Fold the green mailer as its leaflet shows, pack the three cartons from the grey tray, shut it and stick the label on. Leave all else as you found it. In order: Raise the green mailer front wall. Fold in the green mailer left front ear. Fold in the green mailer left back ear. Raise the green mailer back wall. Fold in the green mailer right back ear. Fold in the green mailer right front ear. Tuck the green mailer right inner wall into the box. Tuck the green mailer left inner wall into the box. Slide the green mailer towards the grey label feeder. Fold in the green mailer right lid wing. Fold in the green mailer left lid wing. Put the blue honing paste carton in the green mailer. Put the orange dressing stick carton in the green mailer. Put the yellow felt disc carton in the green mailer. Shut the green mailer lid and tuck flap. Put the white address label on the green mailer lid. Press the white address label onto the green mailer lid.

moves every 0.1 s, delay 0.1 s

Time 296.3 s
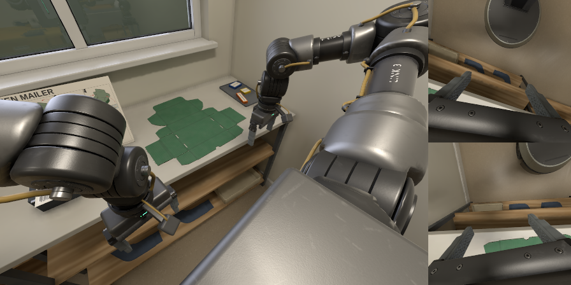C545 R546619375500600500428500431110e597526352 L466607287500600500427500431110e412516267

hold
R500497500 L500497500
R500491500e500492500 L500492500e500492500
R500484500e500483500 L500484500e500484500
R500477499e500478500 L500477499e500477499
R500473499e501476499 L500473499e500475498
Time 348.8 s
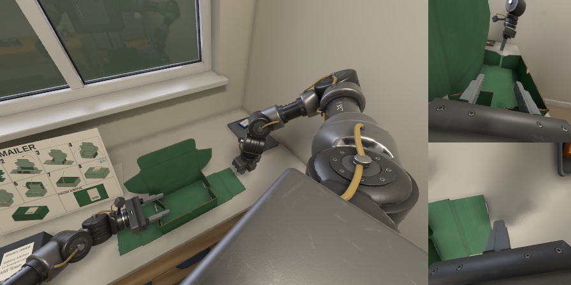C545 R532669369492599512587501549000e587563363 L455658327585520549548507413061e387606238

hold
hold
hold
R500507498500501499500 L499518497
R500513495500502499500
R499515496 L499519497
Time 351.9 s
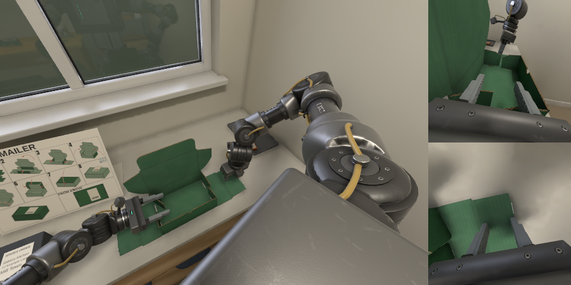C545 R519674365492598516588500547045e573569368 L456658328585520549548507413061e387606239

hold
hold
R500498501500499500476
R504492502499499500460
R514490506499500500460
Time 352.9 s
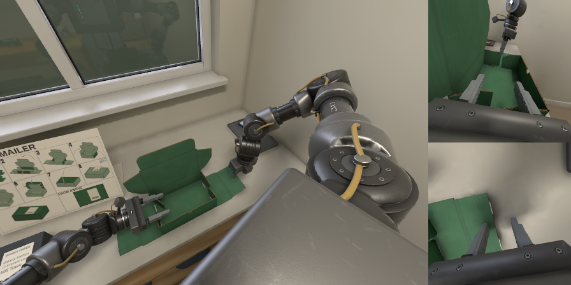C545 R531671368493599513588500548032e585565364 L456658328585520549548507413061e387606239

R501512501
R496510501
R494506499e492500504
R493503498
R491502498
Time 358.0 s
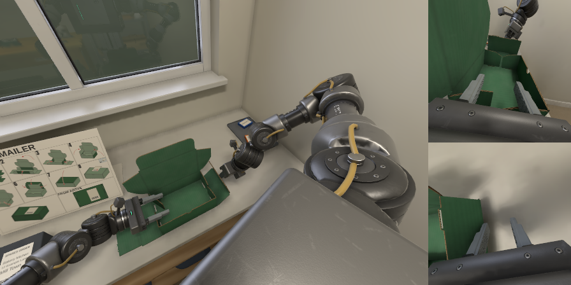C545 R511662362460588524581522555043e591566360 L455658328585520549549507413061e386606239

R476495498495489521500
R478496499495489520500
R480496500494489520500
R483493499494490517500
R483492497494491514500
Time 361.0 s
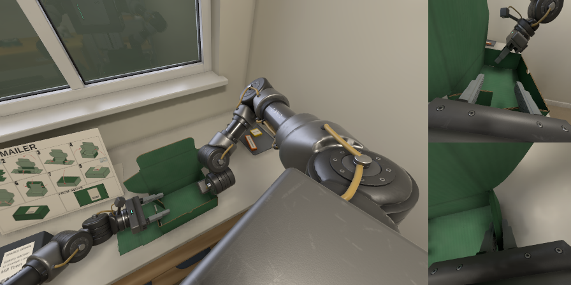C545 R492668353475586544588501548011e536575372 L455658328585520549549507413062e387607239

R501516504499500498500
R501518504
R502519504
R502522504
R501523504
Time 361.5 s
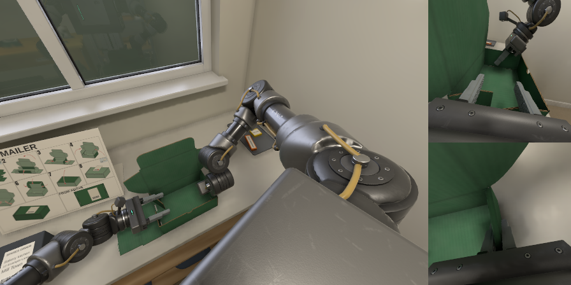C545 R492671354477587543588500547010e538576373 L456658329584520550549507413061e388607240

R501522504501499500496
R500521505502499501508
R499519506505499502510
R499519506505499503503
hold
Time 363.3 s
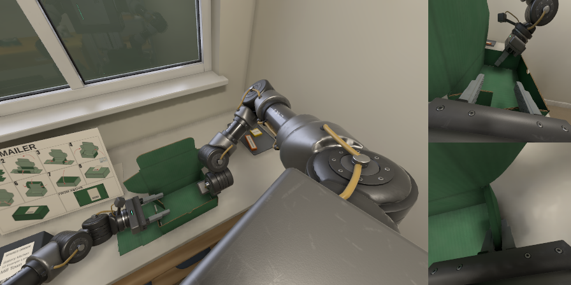C545 R492671352478589541588500547009e538576372 L456658328585520549549507413062e387607239

R500511506
R500515506
R500518506
R500520506
R500521505
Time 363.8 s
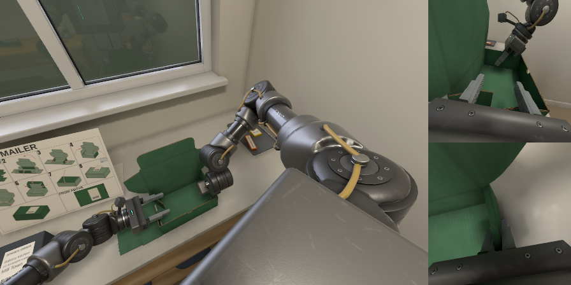C545 R492672354478588541588500547009e539577373 L455658329584520550549507413061e388607240

R500521505
hold
R499504505499500500500 L499503505499500500500
hold
hold
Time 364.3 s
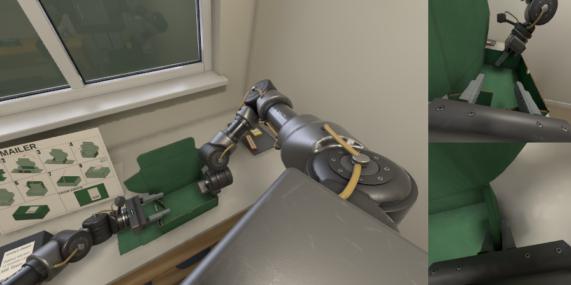C545 R492671352479590538588501548009e540575371 L456657328584521549550506413062e387606238

hold
hold
hold
hold
hold
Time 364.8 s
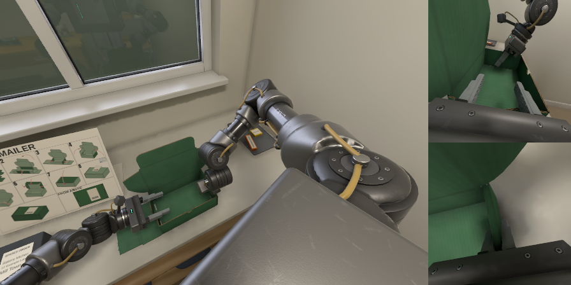C545 R492672352479590538588500548009e540575371 L456657328584521549549506413062e388606238

hold
R500502501503501502504
R500500502
R500499502
R500498502
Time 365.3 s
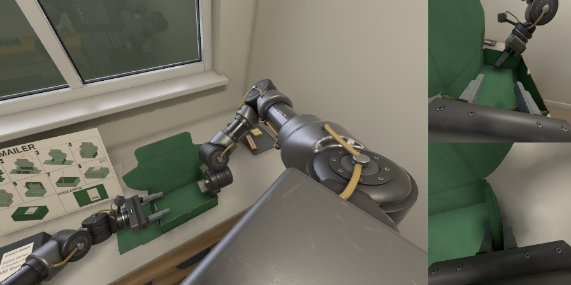C545 R492671352478590539588501548013e540575371 L456657328584521549549505413062e388606238

hold
R500500501501500500500
hold
hold
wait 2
R500500503503499501497 L501507499
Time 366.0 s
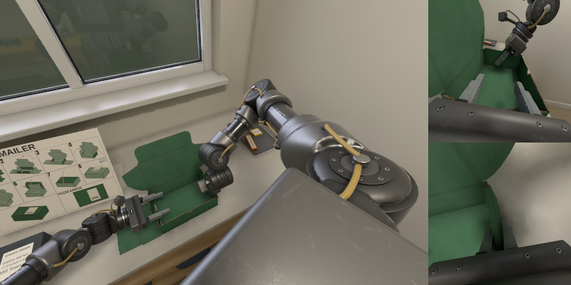C545 R492670353478589540588501548013e539575371 L456657328584520549549506413062e388606238

R499499505505499502496 L502510499
L502512499
L502513498
R500504503 L502513498
R500506503
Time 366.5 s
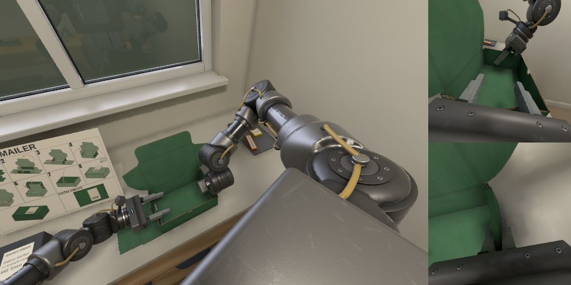C545 R492670354476587543588500548009e539576371 L456658329585520549549506413062e388606239

R500510503
R500514503501500500500
R500516504
R500518504
R500518504
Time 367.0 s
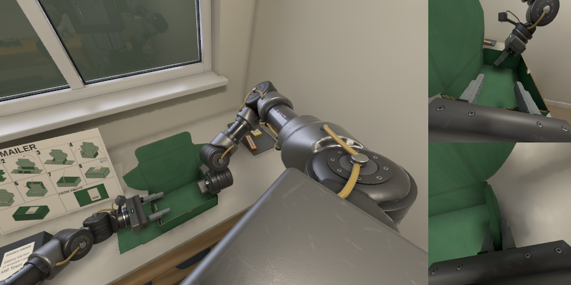C545 R492672354477588541588500548010e541577372 L456658330585521549549506413061e388606240

hold
R499516505
hold
hold
R499512505 L499508496496500506500
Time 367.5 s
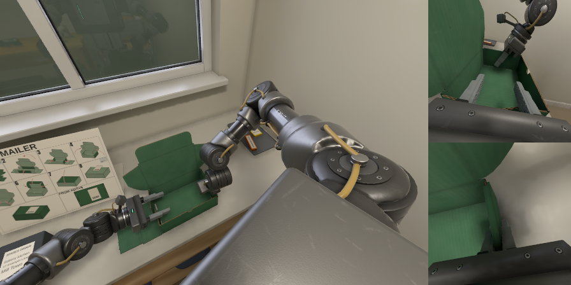C545 R492672354479590539588500548010e541577372 L456658330585520549549506413061e388606240

R499510505 L493503492491499512490
L481493486488494513500
L468484482487487513474
L461487480484481515500
R498510505507499504500 L460495480481476517485
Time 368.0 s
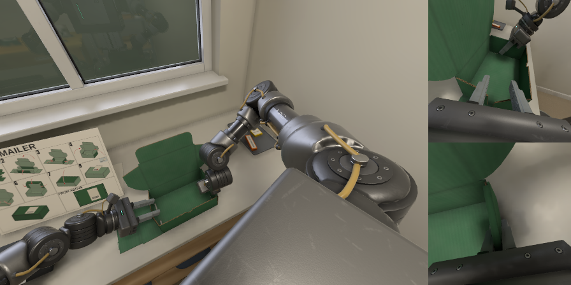C545 R493672354479590539588500548010e541577372 L444654321568550554563499422036e374592232

L462502483479472515500
L463506485478470512493
L467511487478469507500
R498510504 L470513489478467504494
L472514489478466503500e506484522
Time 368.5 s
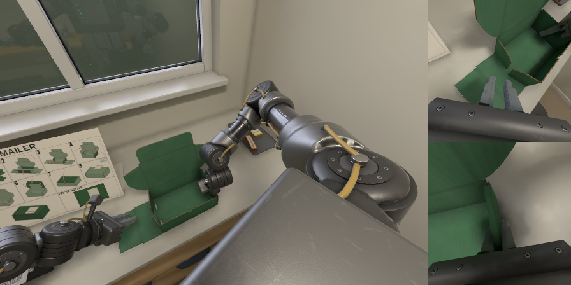C545 R493672354479590539588500548010e542577372 L426656312527580554594491467013e368582230

L473513488478467503496
L473513487478467503500
L474513486478466502493
L474514486478466502500
L476516486479468502500
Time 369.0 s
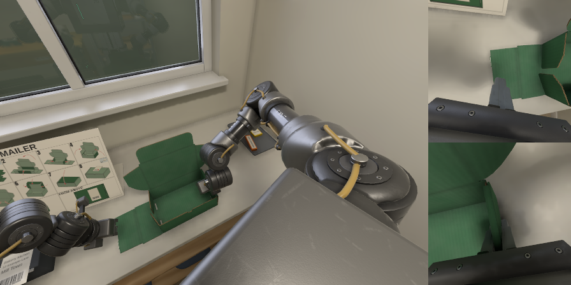C545 R493673354479590539588500548010e542577372 L412663303499596527595493529000e374576243

L485520491485479502500
L495521497492490501500
L500515501
hold
R498510504 L500502502499500500500
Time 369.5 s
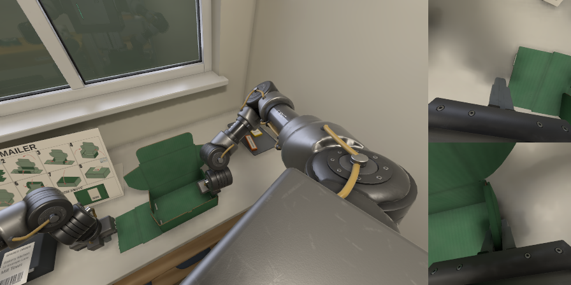C545 R493673354479590539588500548010e542577372 L408670301493599513588500548000e379579248

L500501502
hold
L501504505
L502511509499500500500
L502515510
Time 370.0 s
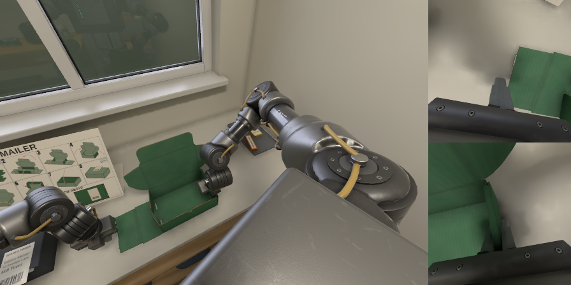C545 R493673354479590539588500547010e542577372 L408672302493599512588500548000e380580249

L503514508
L504510505
L506505505
L508503506
L509503507
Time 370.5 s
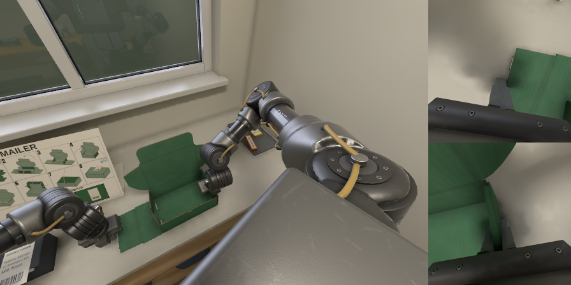C545 R493673354479590539588500547010e542577372 L410675304492599512588501548000e383582252

L508503507
L506502505
L506500505
L506497505
L507491506
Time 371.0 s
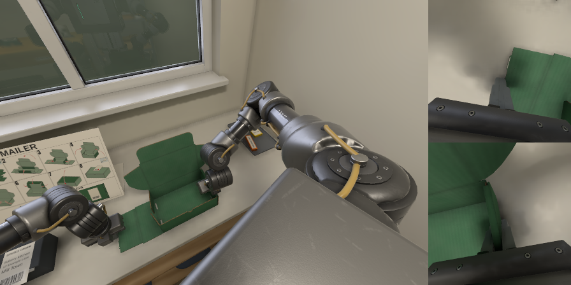C545 R493673354479590539588500547010e542577372 L411675304492599511588502548000e384582252

L508483506
L511479507
L515478509501500499500e501482508
L519480512503500500500e504478512
L523482514504500500500e508481514
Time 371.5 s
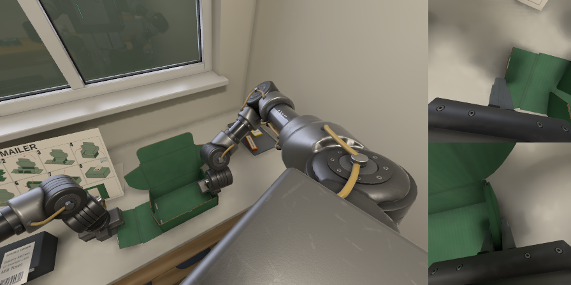C545 R493673354479590539588500547010e542577372 L414664306491599513588502548000e385574256

L524486515505500501526e509489512
L523492516506500501500e511497511
L519499516507500502540e510501509
L515502514508500503540e509503507
L512506512507500504528e509507506
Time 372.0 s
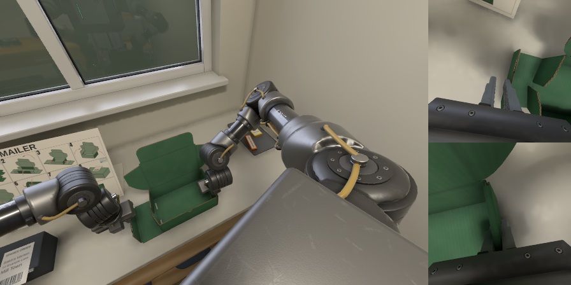C545 R493672354479590539588500547010e542577372 L424660312487596524588500548031e389571261

L507512510506500503500
L500516507502500501500
L492518503498500499500
L486519499494500497500
L482521495491500495500
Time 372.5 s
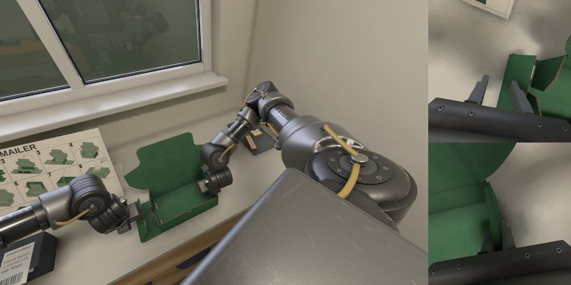C545 R493673354479590539588500547010e541577372 L422667314486596525588500548044e390576260

L484521495491500495500
L490519499493500496500
L497515502495500498500
L502510503
L505505504
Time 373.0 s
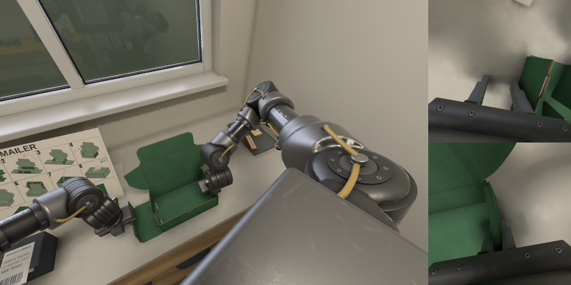C545 R493673354479590539588500547010e541577372 L418675312492599515588500548044e390580259

L507502506
L508501507
L506498506501500501500
L504497505
L504498504
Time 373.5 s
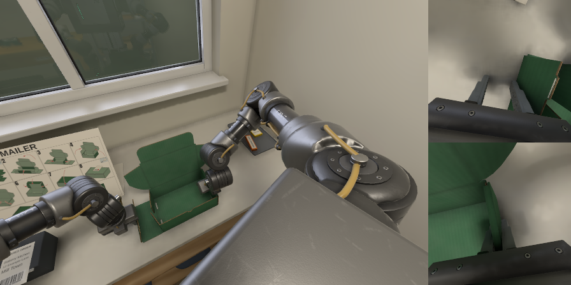C545 R493673354479590539588500547010e542577372 L419674313490598516588501548043e392580261

hold
hold
L505495506503501501500
L506490507506501502500
L508485508508501503500
L509484508509501502500
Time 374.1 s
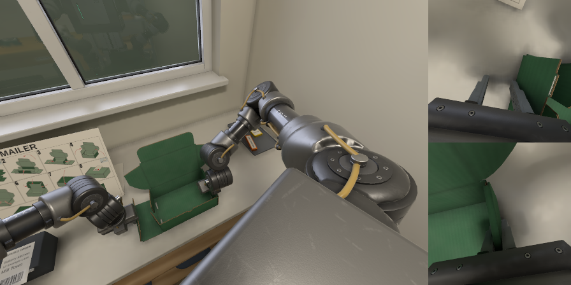C545 R493673354480590539588500547010e542577372 L420671314487597520588501548043e391578260

L512484510513502498500
L514485513517505493500
L516487515518508488500
L518489517517509484500
L519493519516510483500
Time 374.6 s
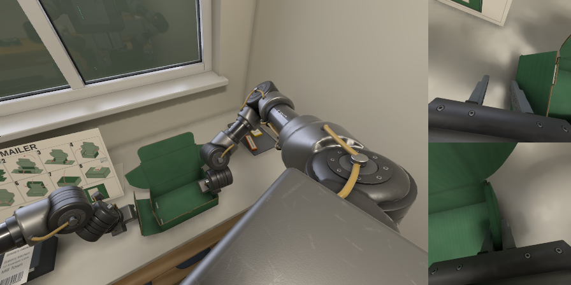C545 R494673355480590540589499546010e542577372 L424663318498590545590483539043e379579248

L517497519514510485500e485517471
L510500514509506490500
hold
L501500503501501499500
hold
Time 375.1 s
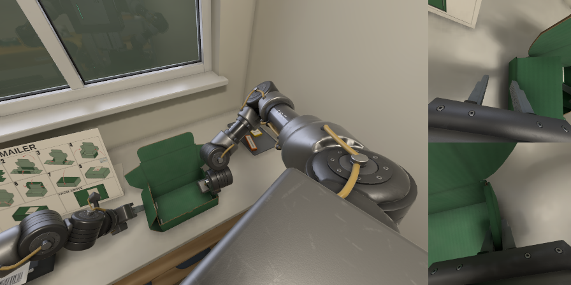C545 R493673354480590539589500547010e542577372 L429661322519580557589461525044e375584240

hold
L505499509505504494500
L509497515510509488500
L510494515510510486500
L512492514508509488500
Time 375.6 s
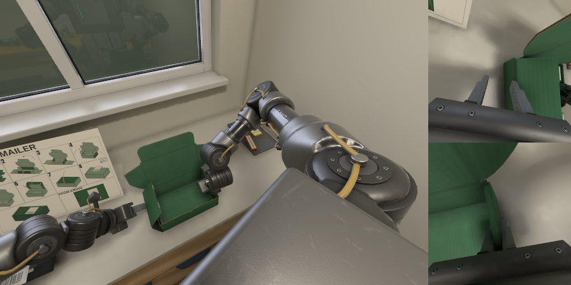C545 R493673354479590539588500547010e542577372 L431660325532572562586450513044e373588235

L515492513506506491500
L518494512503503494500
L517496511501501497500
L518499510
L520502503498498504500
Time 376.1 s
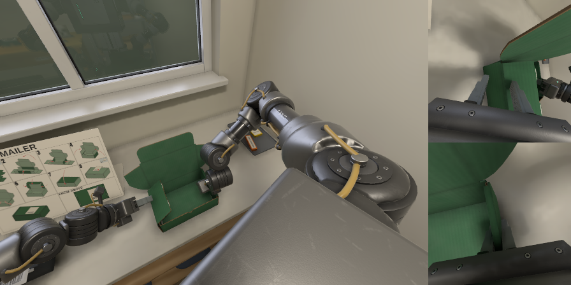C545 R493673354479590539588500547010e542577372 L439656330545563564580440503044e376591238

L521504496495495508500
L516506497492492513500
L508507502490489517500e520484536
L504509506489487520500e530481546
L502512506488486522500
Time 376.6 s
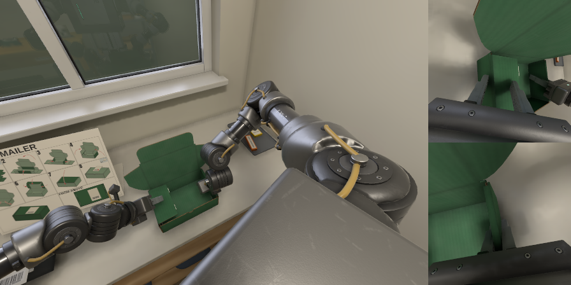C545 R493672354479590539588500548010e542577372 L447657330523576561589458519044e385585252

L501515506488486522500
L500516506489487521496
L499517506491489517493
L498518504492491513490
L498516502495495506490
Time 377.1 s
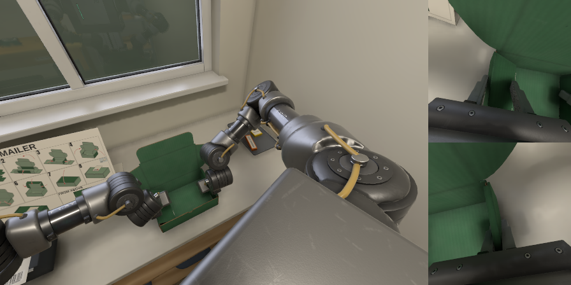C545 R493672354479590539588500547010e541577372 L446663331480586547589496545036e410583271

L498513500498499501490
L497510500499500499480
L497510499499500499490
L499510501499500499491
L498511500499500500500
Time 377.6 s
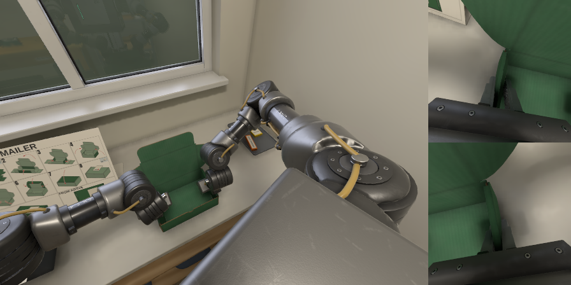C545 R493672354479590539588500547010e542577372 L444667330477586544588500547019e410585271

L498511500
L500511501
L501513502
L501514502
L501515502499500499497
